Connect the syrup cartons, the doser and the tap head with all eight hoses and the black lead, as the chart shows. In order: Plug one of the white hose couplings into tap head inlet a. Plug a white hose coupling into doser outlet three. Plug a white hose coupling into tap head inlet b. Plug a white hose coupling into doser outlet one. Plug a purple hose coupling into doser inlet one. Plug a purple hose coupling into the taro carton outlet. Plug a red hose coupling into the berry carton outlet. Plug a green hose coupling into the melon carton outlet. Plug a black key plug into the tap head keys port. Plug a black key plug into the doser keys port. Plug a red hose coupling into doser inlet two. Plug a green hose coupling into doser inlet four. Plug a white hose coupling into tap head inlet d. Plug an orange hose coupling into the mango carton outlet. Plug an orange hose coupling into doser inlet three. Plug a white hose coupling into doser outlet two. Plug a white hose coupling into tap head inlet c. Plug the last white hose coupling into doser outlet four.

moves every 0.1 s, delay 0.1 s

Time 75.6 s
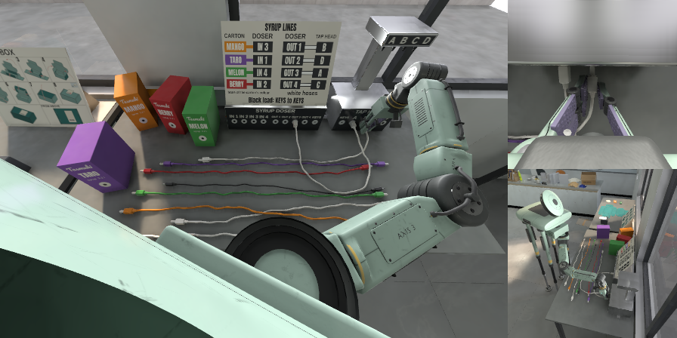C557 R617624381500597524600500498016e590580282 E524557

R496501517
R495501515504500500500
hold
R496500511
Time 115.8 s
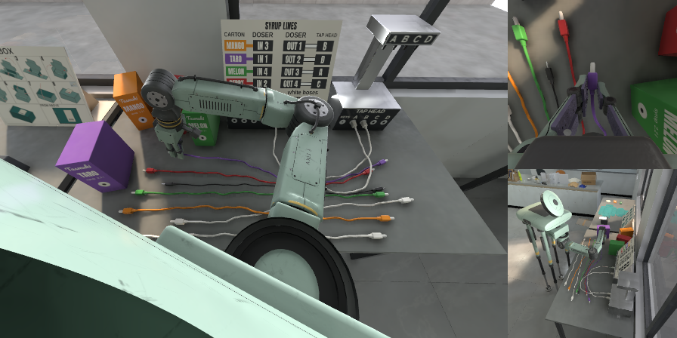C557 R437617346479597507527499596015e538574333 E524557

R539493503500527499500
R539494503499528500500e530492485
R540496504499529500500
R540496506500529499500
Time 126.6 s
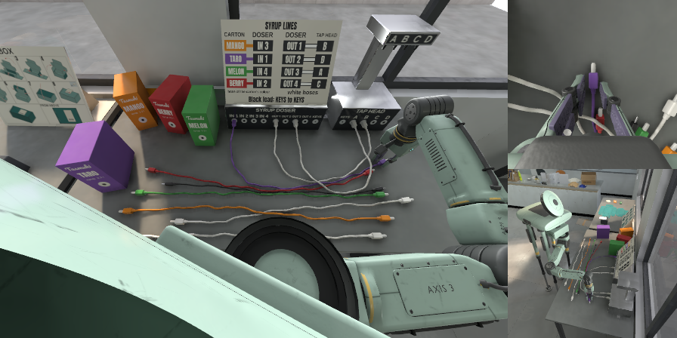C557 R622631344520598509540500408025e596582250 E524557

hold
hold
hold
R500500500500500500484
hold
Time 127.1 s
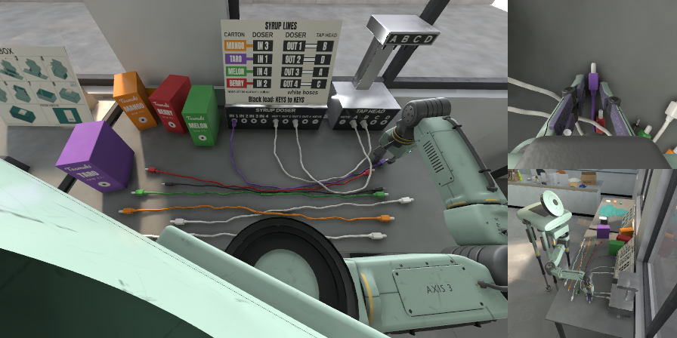C557 R622632344520598509540500408025e596583250 E524557

hold
hold
hold
hold
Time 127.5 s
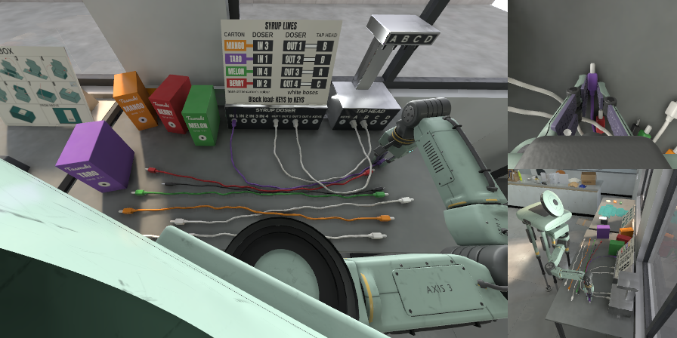C557 R622632344520598509540500408015e596583250 E524557

hold
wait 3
R498494500
R495488499e500492498
R484482499e501488497
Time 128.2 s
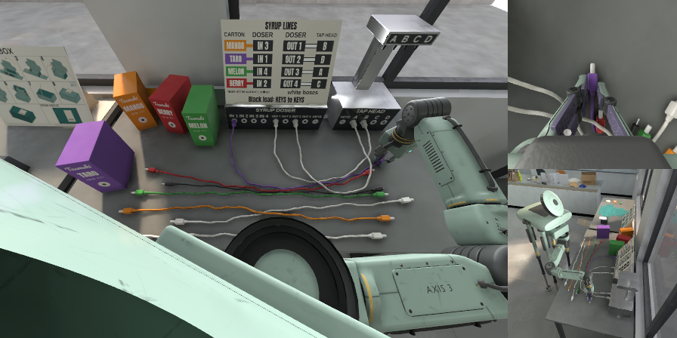C557 R621631344520598509540500408015e596582250 E524557

R470478499500499500500e501487499
R455480499500498500500e500492499
R444480499500496501500e500493502
R440488498499495501500e500495506
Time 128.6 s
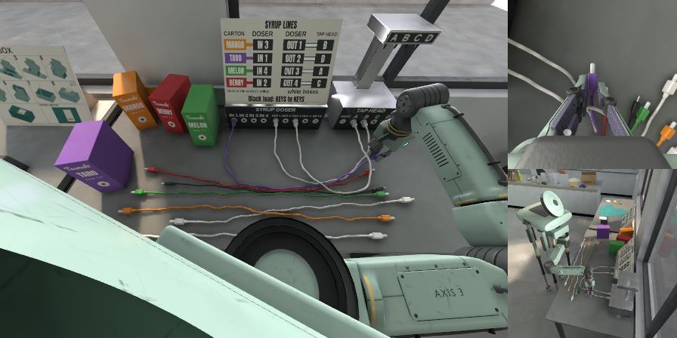C557 R608623344521597510542500409015e597578248 E524557

R438492499499493501500e500497509
R436493499500492501500e500496512
R435494499500490501500e499486514
R436496499499489501500e499479516
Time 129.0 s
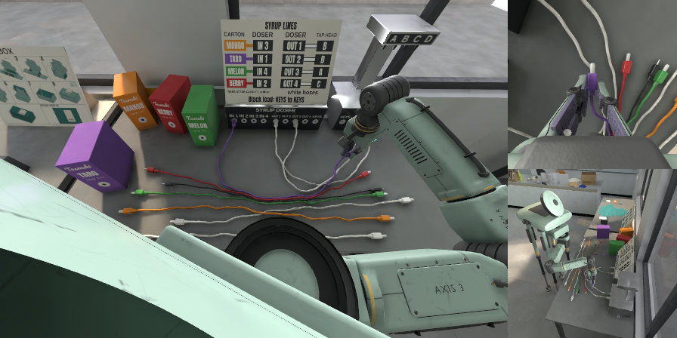C557 R578618343520597512552500415015e597573253 E524557

R436498498499488501500e497485523
R437499498500487501500e496495527
R437499498500487501500e494497533
R437499497499487501500e492494537
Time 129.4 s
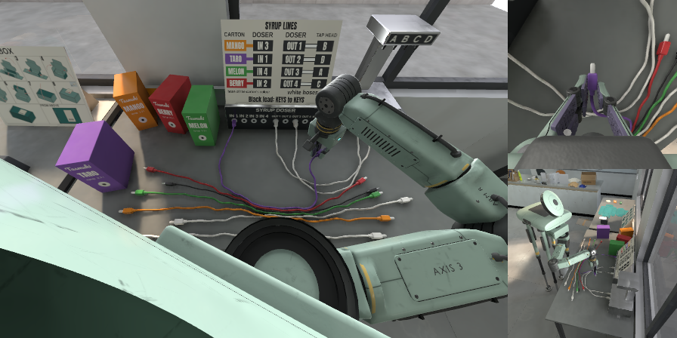C557 R553617342518597515565500424015e596569261 E524557

R435499496499487501500e489495542
R436499495500487501500e485494544
R437499493500487501500
R438499492500487501500
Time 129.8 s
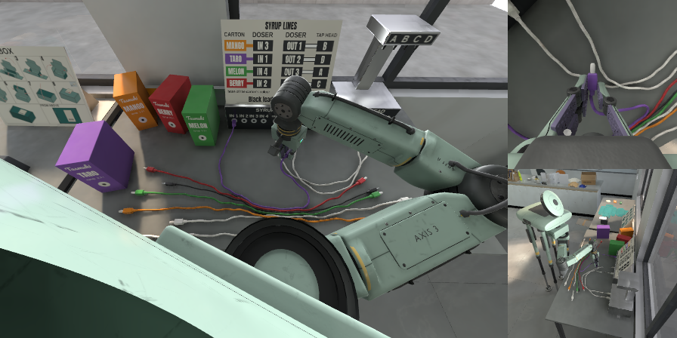C557 R525617341514597517579499439015e590566280 E524557

R437499491500487501500
R436499490500487500500e465491552
R438499489500488500500e461488549
R439499487499488501500
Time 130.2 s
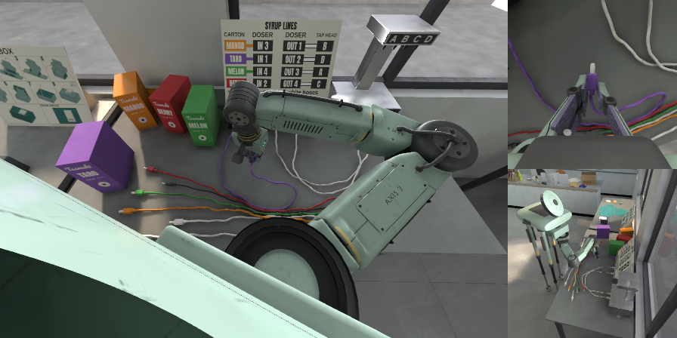C557 R497616337511597520589499455015e578563302 E524557

R438499485499487501500
R439499485500487501500
R438499484500487501500
R439499482500487501500e441492530
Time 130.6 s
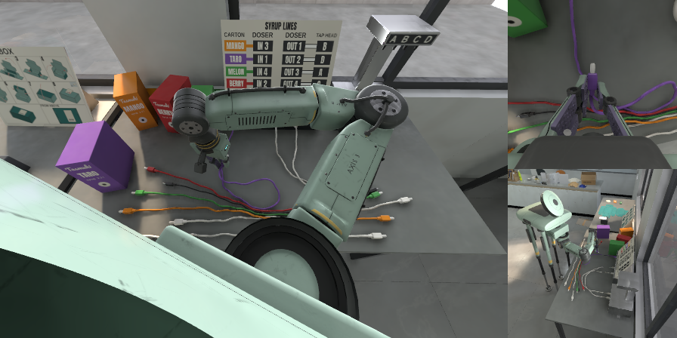C557 R470616330507598521596499473015e556560322 E524557

R440499481500488501500
R441498480500488501500
R441499479500487501500
R440499477500487501500
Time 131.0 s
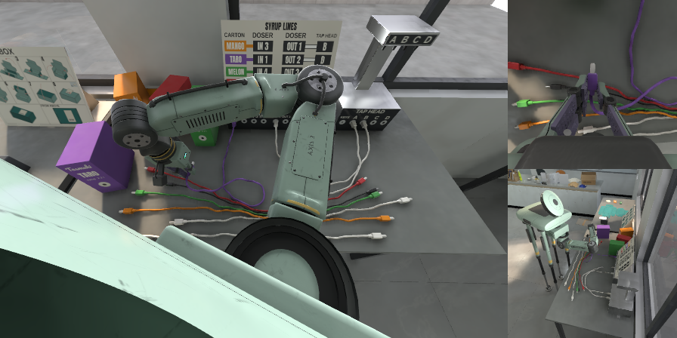C557 R443615322503598522600499492015e528557334 E524557

R442499478500488501500e439496503
R441500479500490501500e440497499
R441501479500491501500e440501495
R441503480500492501500e441504491
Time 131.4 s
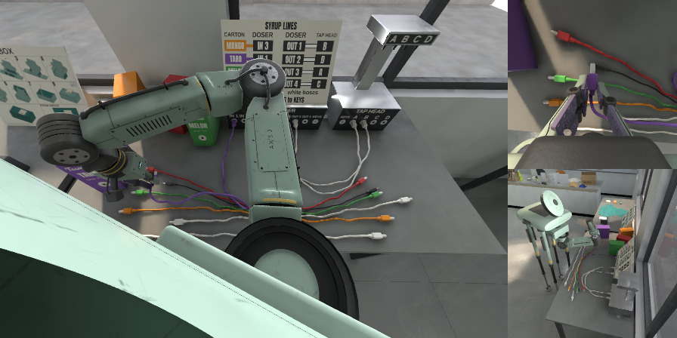C557 R417615312499598522599499510015e499556336 E524557

R442505482500494501500e444504487
R446507485500496501500e449506485
R453508489500497501500e458506485
R462511494e468506487
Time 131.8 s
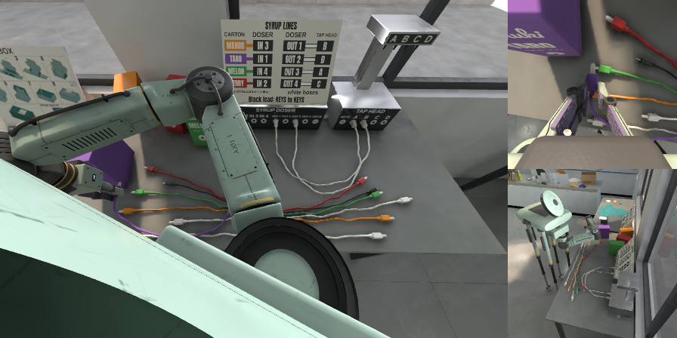C557 R392617304497598521598498519015e474557331 E524557

R473512499
R484511503
R494509505
R499505504
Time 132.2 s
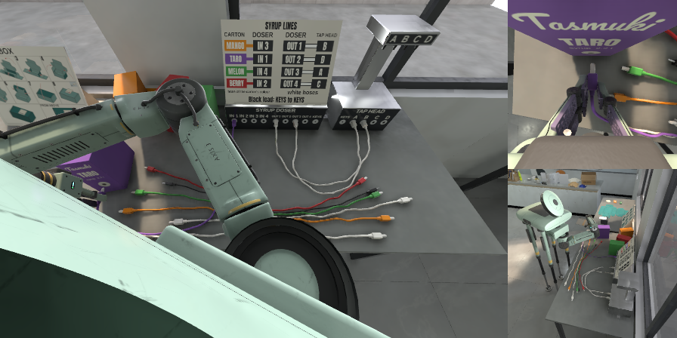C557 R379622302497598521598499521015e463560326 E524557

R500501503
hold
hold
hold
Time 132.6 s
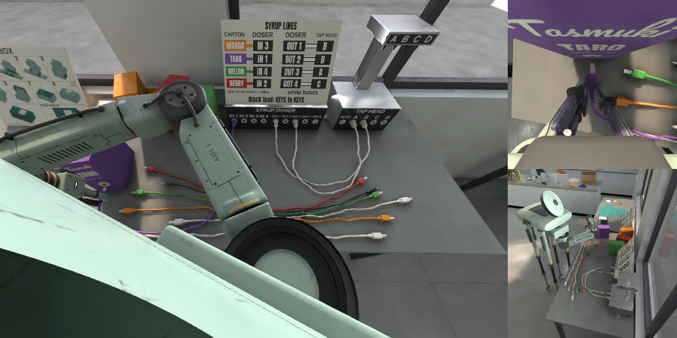C557 R378623303496598521598499521015e463561326 E524557

hold
hold
R500497499
R499495498
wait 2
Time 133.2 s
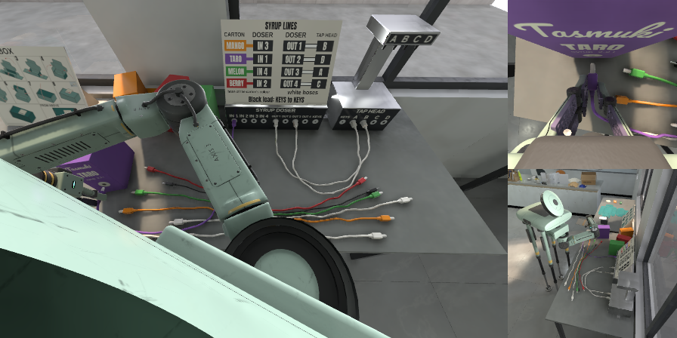C557 R378622302496598521598499521015e463561326 E524557

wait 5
R500500501
R500499503
R500499505
R500500505
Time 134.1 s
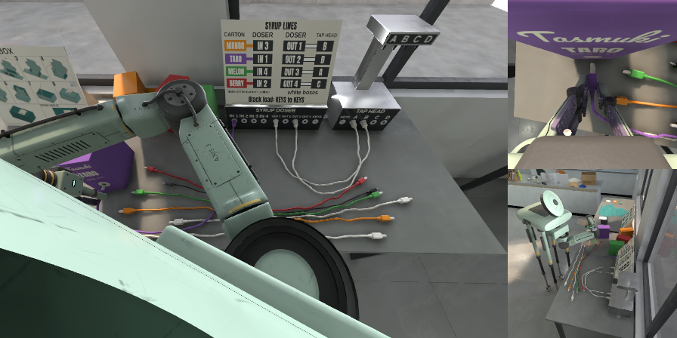C557 R378622303496598521598499521015e463561326 E524557

R499500505
R499500505
R499500505
R499500505
